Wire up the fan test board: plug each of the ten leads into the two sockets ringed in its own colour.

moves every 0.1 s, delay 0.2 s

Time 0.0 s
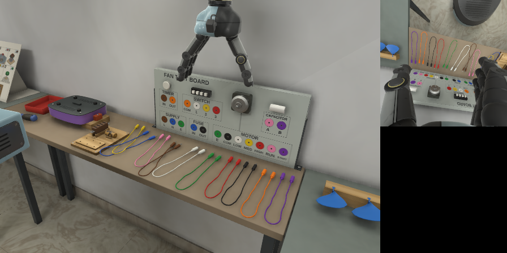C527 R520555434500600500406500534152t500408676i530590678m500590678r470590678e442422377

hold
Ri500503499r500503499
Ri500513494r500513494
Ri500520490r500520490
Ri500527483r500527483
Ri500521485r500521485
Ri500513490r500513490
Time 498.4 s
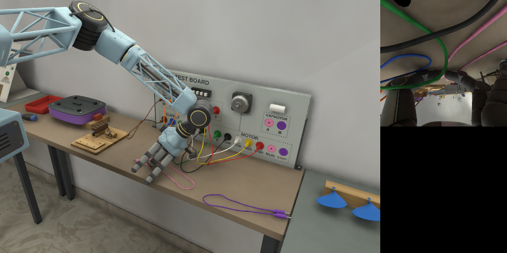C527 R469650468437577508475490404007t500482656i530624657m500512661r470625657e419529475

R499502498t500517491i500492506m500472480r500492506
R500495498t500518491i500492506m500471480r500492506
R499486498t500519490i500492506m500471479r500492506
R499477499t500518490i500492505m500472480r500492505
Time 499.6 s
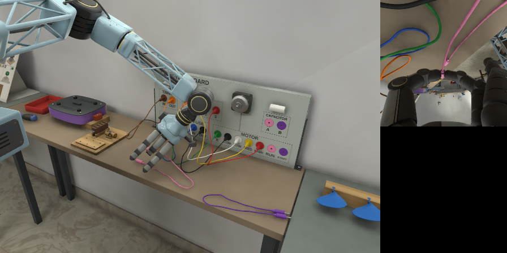C527 R468638468436577507475489404005t500483657i530599675m500511661r470599675e416521475

R507489497500506500500r500499500
R513479494499511500500
R519470492499515500500r500498501
R521468491500518500500
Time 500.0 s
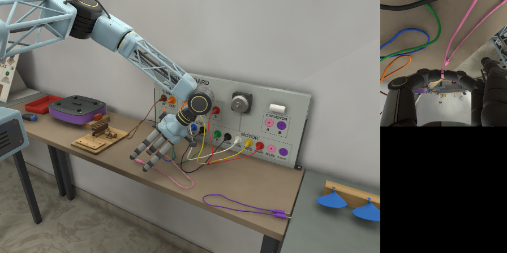C527 R469636467436577510472488405005t500483657i530595676m500511661r470597676e417520475

R525471491500519500500t500510494m500484490
R528476490500519500500t500509495i500499500m500485491r500499500e518484491
R530482490500519500500t500510494m500484490
R532486490500519500500t500512493m500481488
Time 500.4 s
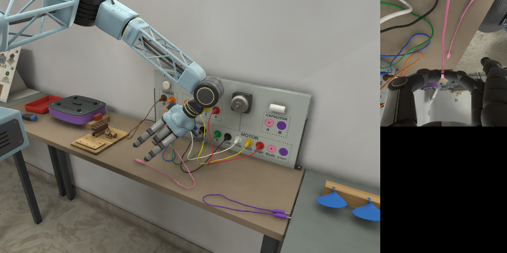C527 R478624464441577524450488414005t500483657i530595677m500511661r470595676e423510472

R534488490500519500500t500514491i500501499m500478485
R534489489500519500500t500515490m500475483
R534491489500519500500t500517489m500473480e520494489
R534491489500519500500t500519487m500470477e519494489
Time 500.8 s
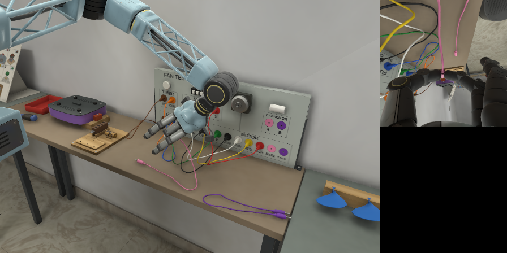C527 R491618461449577539429488431005t500483657i530594677m500511661r470594676e432505467

R535493489500519500500e519495489
R535494488500520500500t500521487m500469477e519494488
R536496487500520500500e519497488
R537497486500519500500
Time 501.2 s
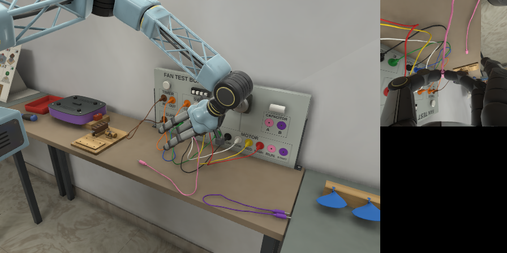C527 R506614457461577551413487453005t500483657i530594676m500511661r470594676e441502463

R538499485500519500500
R538501484500519500500
R539503483500519500500
R540504482500519501500e519505488
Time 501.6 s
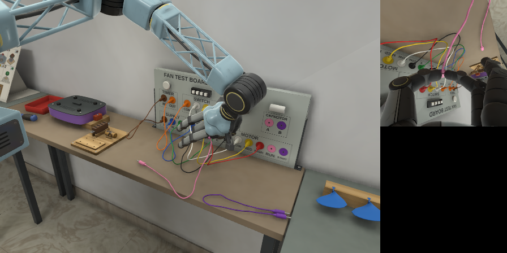C527 R521613451476577559403486478004t500484658i530594676m500511662r470594676e449501457

R541506482500519501500
R543508482500520501500
R545510483500520501500
R547513484500519502500
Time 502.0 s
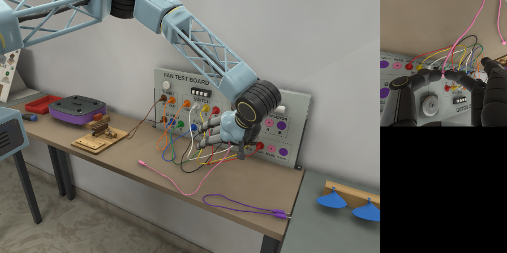C527 R538615444491577563401484505004t500484658i530594676m500511662r470594676e458503452

R549516486501518503500
R549520490502517504500e526522480
R542526501502514506500
R531531515503510507500
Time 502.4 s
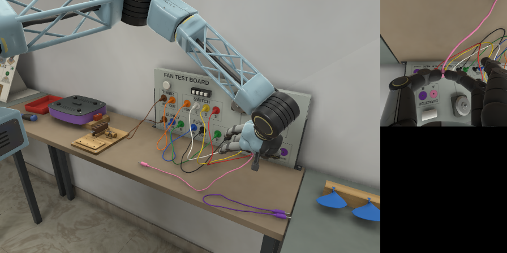C527 R557620438505576564407480530004t500484658i530594676m500512662r470594676e468507444

R515531530503506507500
R503525538503502506500
R501516539
R506509535501499501500
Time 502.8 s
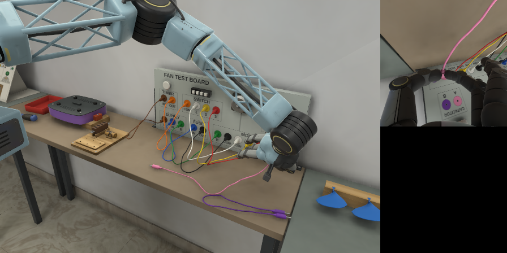C527 R571633445506574567415468543004t500484658i530594676m500512662r470594676e477519437

R511503529
R512501523
R507499513500500500500
Rt500518487i500499501m500470478
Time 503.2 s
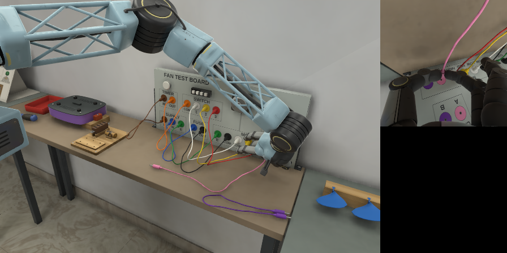C527 R573636457504574567416466542004t500484658i530594676m500512662r470594676e477523438

R500499500t500515490i500496502m500474483r500496502
Rt500512492i500493503m500479487r500493503
Rt500510493i500496502m500483490r500496502
Ri500501500r500501500
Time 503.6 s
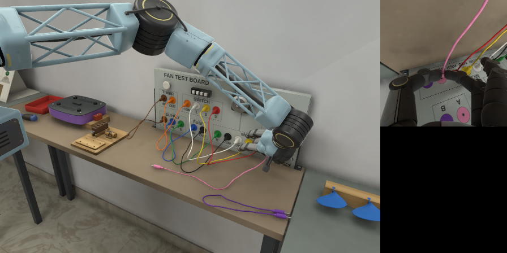C527 R575636460504574567416466542004t500484658i530592677m500511662r470592677e477524438

R500500502500501500500i500503499r500503498
R502500505499502500500
R503500507499503500500i500503499r500503499
R503500507499502500500
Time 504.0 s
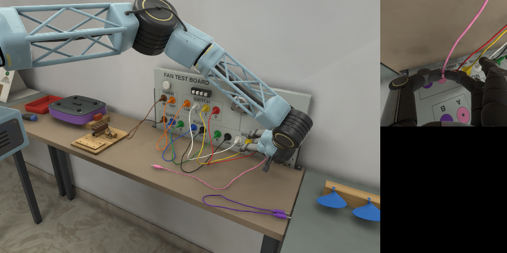C527 R575636461504574567416466543004t500484658i530591678m500511662r470591678e476524438

R503500506499502500500
R503500506
R503500506500500500500
R502500505501498500500
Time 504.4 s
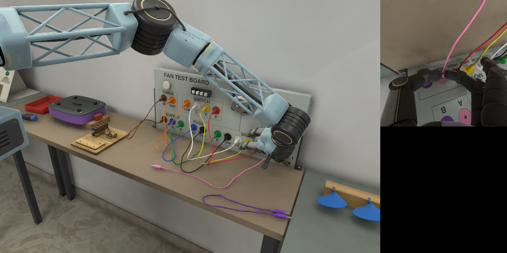C527 R576636463506575566418466545004t500484658i530594677m500511662r470594677e476524439

R502500503501497500500
R501500501502495499500t500511493i500500499m500482489r500500499
R500499501502495499500t500513491m500479486
R500499502t500512492m500480488
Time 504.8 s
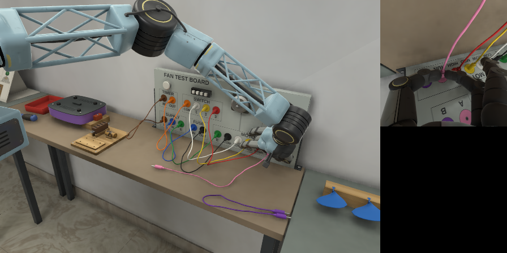C527 R577637465505574567417466544004t500484658i530594677m500511662r470594677e477525438

R500499503t500510493i500499500m500483490r500500501
R500500503500499500500t500512492i500500501m500480488
Rt500514491i500501500m500477485r500500501
Rt500516489m500474482
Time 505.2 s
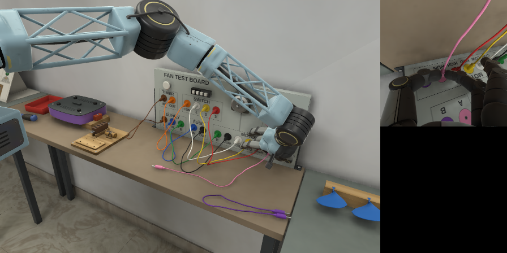C527 R578636466502573568415466540004t500484658i530594676m500511662r470594676e478526436

Rt500517488m500472480r500501499
Rt500516489i500499500m500474482
Rt500518488m500471479
R498499502t500520486i500501500m500468476r500499500
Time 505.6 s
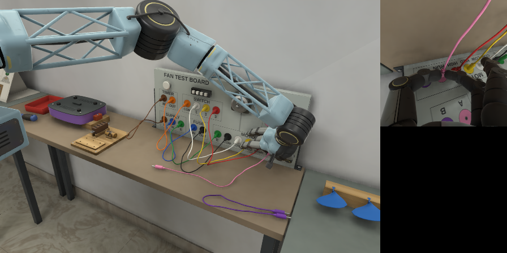C527 R578636466502573568414466539004t500484658i530594676m500511662r470594677e478526436

Ri500501500r500499500
R499500503m500468475
R500500504
R500500505
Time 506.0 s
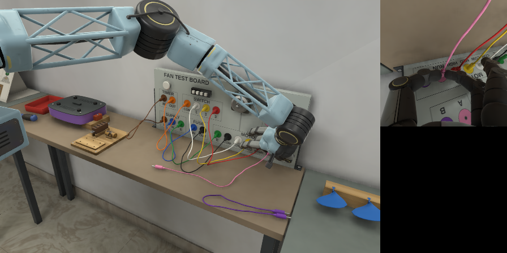C527 R578636466502574568414466539004t500484658i530595676m500511662r470594677e478526436

R500499505
hold
hold
hold
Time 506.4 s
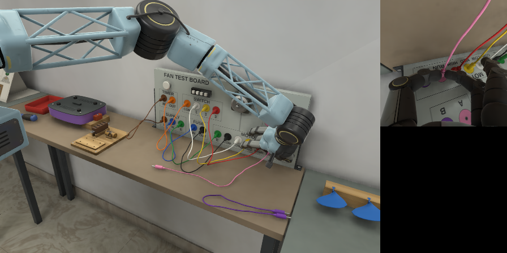C527 R578636466502574568414466539004t500484658i530595676m500511662r470594676e478526436

R499500504
R499501503501499499500
hold
R499501503501498500500
R500500504
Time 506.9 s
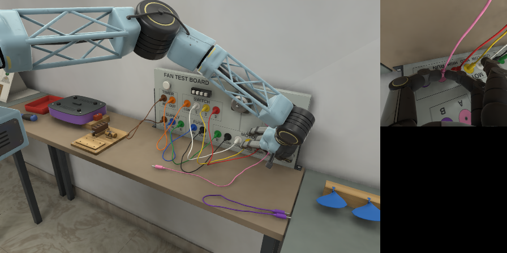C527 R578636466502573568414467539004t500484658i530595676m500511662r470594676e478526436

R500500505500499500500
R500500506
hold
hold
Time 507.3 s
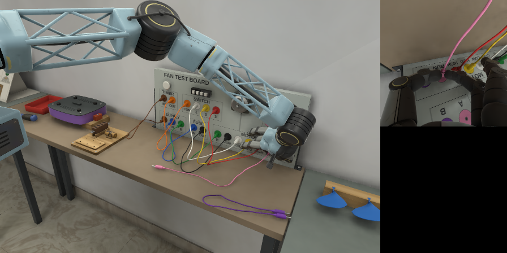C527 R578636467502573568414467538004t500484657i530595676m500511662r470594676e479527436

hold
R499500502t500515490m500474482
R499500501t500505497m500490495
R498501499501500500500t500499500m500500501
R497502498502499499500m500501500
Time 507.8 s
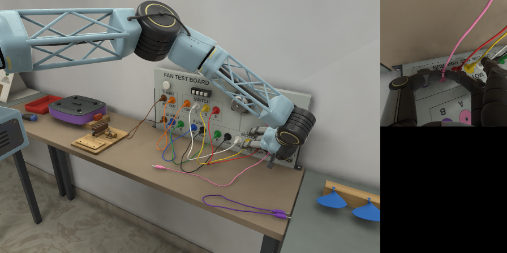C527 R578637467501573568414467538004t500484658i530595676m500511662r470594676e479527436

R496503495504499498500t500499500e501503499
R495504494505499498500m500502499
R495505496t500497499m500504499
R497505499502499499500t500494500i500510495m500508499r500510495
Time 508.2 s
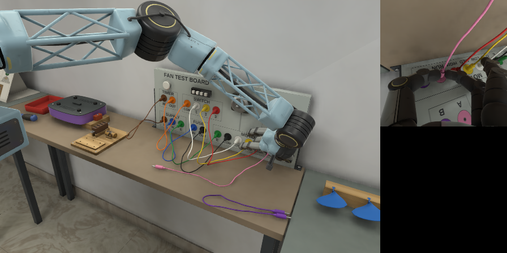C527 R577637466502571571413467536007t500482658i530595676m500512663r470594676e479527435

R498504500t500494500i500519490m500506499r500517491
Rt500497500i500522486m500503499r500517491
Rt500501500i500515490r500516490
Rt500504500i500513490m500497499r500515488
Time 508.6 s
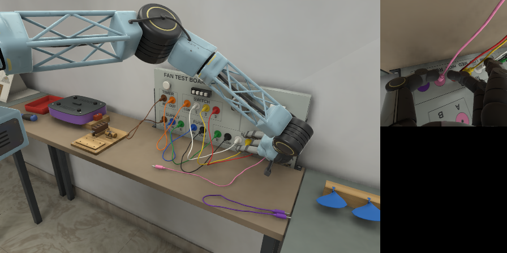C527 R576639465502568573412467534017t500478658i530605672m500518661r470603672e479529435

Rt500506500m500494499r500511491
hold
Rt500504501m500495500
Rt500503500m500495500
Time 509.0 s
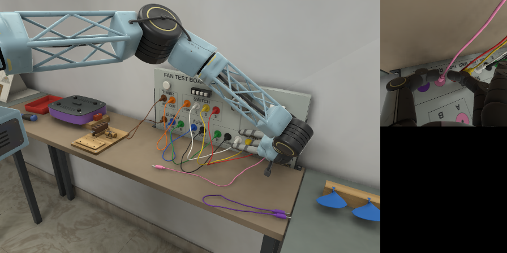C527 R576639465502568573412467534013t500480658i530622659m500516660r470622659e479529435

Rt500504500m500495500
Rt500499500m500495500
Rt500503498i500501499m500494497r500498502
Rt500508495i500497502m500489493r500493506
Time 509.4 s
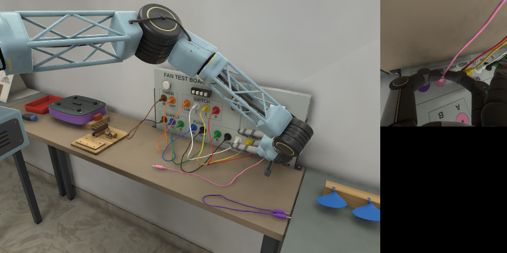C527 R576639465502568573412467534004t500483658i530622659m500511660r470625657e479529435

Rt500511494i500493505m500485490r500493506
Rt500511494i500492506m500485491r500492506
Rt500511494i500495504m500485491r500492506
R500499501t500511494i500498501r500492506
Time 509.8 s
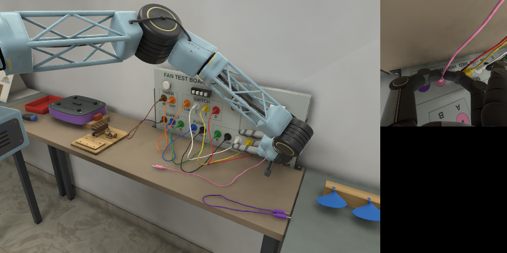C527 R576639465502568573412467534001t500484658i530616665m500508659r470619662e479529435

Rm500485491r500492505
R500499503t500511494i500499500r500492505
R501499505i500495503r500492505
R501499507i500493504r500492505
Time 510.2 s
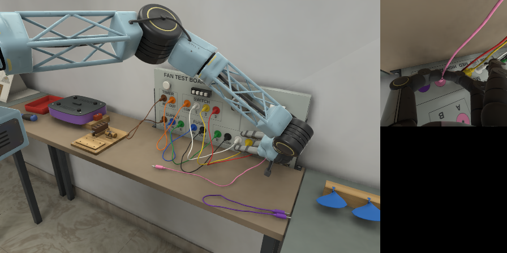C527 R576639465502568573412467534000t500485658i530609669m500508659r470608669e479529435

R502499508
R502498511t500511494i500495502
R503498511i500496502r500499500
R503499512i500495502
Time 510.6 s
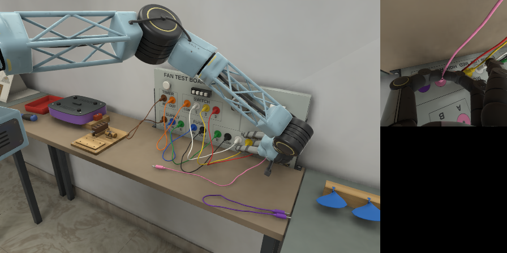C527 R576640466502568573412466534000t500485657i530603673m500508659r470601674e479529435

R503499513i500495502r500499500
R501499515r500497501
R501499515
Rr500497501
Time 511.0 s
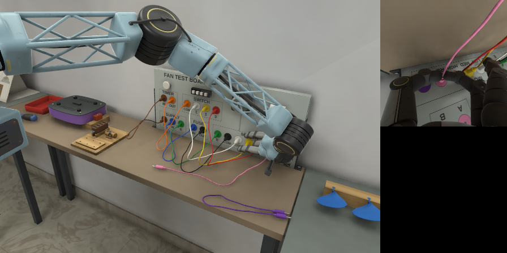C527 R577640466503569573412466535000t500486656i530597675m500508658r470599675e480529434

hold
hold
R501499510
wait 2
R500499509t500505498i500508496m500492496r500509496
R500499507t500496500i500517491m500505500r500517491
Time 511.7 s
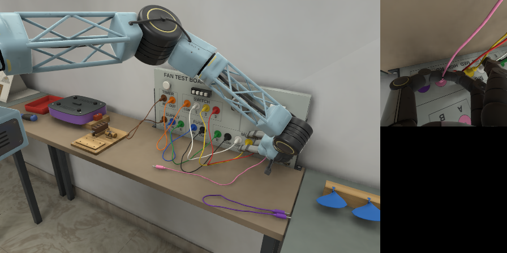C527 R577640468503568573412467535000t500486656i530596676m500508658r470595676e479529435

R500499506t500491502i500525484m500513502r500522487
R500499504500499500500t500491502m500514502r500518488
R499499501t500492503i500513490r500512490
R498500497t500494502m500504501r500507494
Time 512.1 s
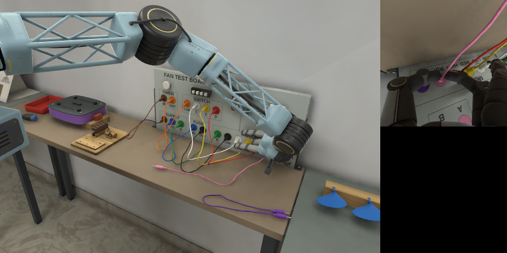C527 R577639469502568573412466534016t500479657i530619662m500518660r470617663e479529435

R499499494r500505496
R499498492t500500501
R499493489t500502500m500499500r500503497
R497489487500501500500
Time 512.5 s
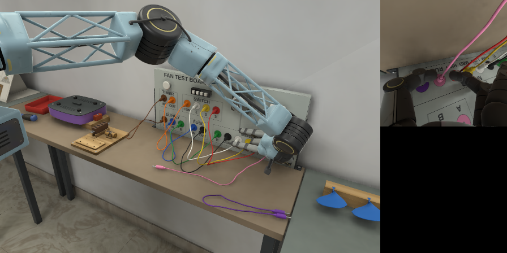C527 R577639467502568573412467534025t500474658i530625657m500522660r470622659e479529435

R496486484498502500500t500502499r500503497
R494485480497505499500
R493483471494509498500
R491481463492513498500e479472520
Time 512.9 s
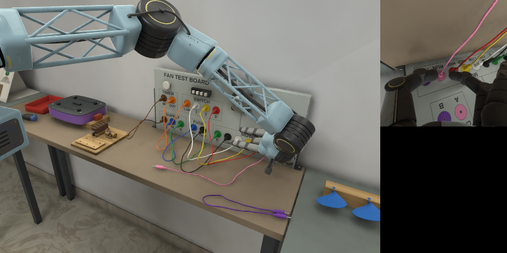C527 R576635461504569572413467536022t500476658i530625657m500522660r470622660e479525435

R491482460491515499500
R492486460491516499500
R495490461491517499500
R496494463491517500500
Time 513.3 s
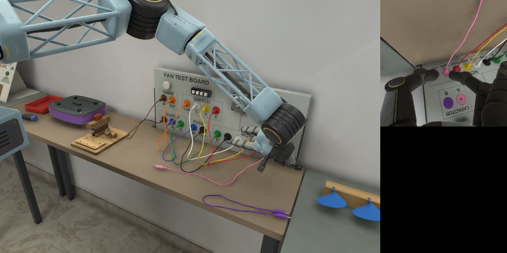C527 R573628446519576563420474555022t500476658i530625657m500521660r470622660e472514442

R496498465491517501500
R498500465492517501500
R499501466493518501500e488499510
R499503466493518501500
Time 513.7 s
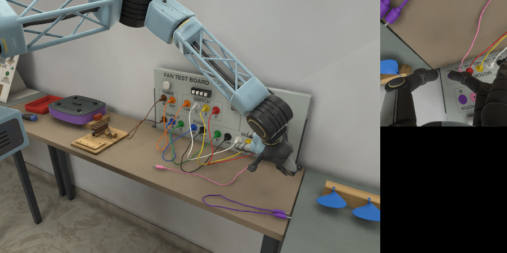C527 R571626431532582547436482575022t500476658i530625657m500521660r470622660e465507447

R499504467493518501500
R500503467493518502500
R500503467493518503500
R499504467493518503500
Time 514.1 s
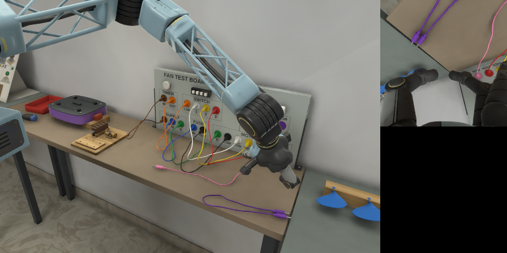C527 R571627416541586531457488590022t500476658i530625657m500521660r470622660e462507450

R499504467494517503500e498504503
R499503468494517503500
R500503472495515503500
R500502479496512502500
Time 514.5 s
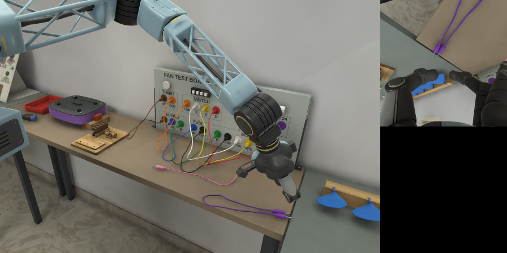C527 R571628402542590513481495598022t500476658i530625657m500521660r470622660e461507451

R500501488498507501500
R500500496499503501500
R500500500
R500500500
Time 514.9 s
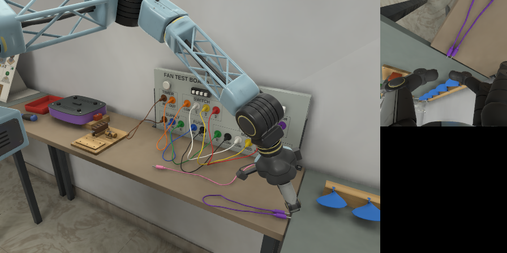C527 R571629394541591503495499600022t500476658i530625657m500521660r470622660e461507450

R501501497500501500500
R505504488499504500500
R510509476498509500500
R516514463496514501500e517521489
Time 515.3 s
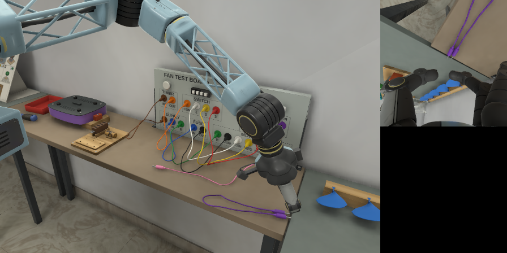C527 R572629394541591502497499600022t500476658i530625657m500521660r470622660e462508450

R519517457496517501500
R518518457496517501500
R513519464496516500500
R506520478496512500500
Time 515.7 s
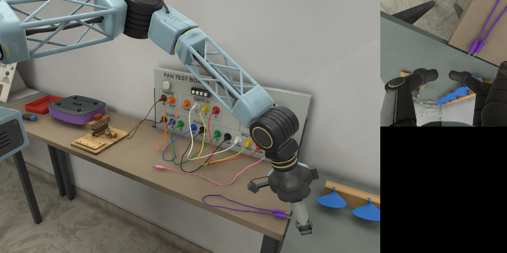C527 R578635379539592490517504598022t500476658i530625657m500521660r470622660e468515446

R500521490497508500500
R498519498499504500500
R498515498
R497508497500501500500
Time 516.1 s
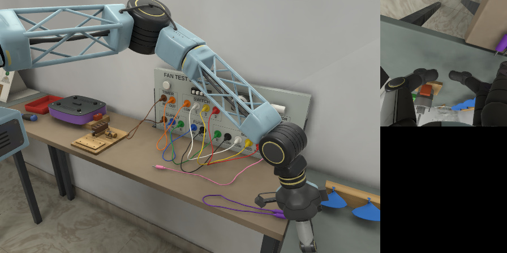C527 R580644370536591480532508594022t500476658i530625657m500521660r470622660e472524442

R496502495
R495499494i500501499
R494500493
R493500494i500499501
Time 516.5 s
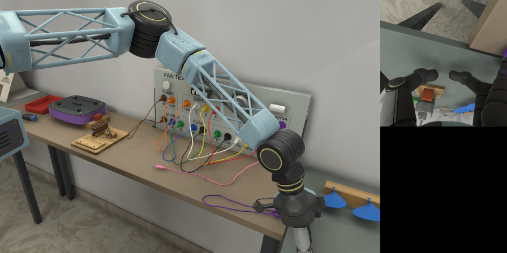C527 R579647369535591480533508594022t500476658i530626656m500521660r470622660e473527442

R492500496
R490500497i500499500
R488500498i500499501
R487499499i500498502e493499507
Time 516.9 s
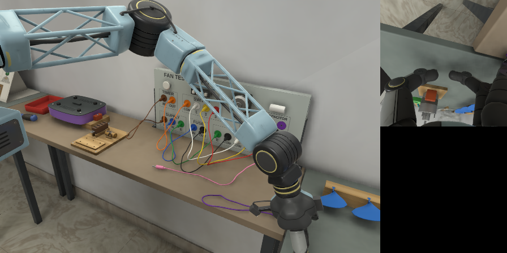C527 R576647366535591480533508594022t500476658i530626656m500521660r470622660e473525442

R487500500i500497502
R487500501i500498501
R487500500i500501498
R487500500i500502498
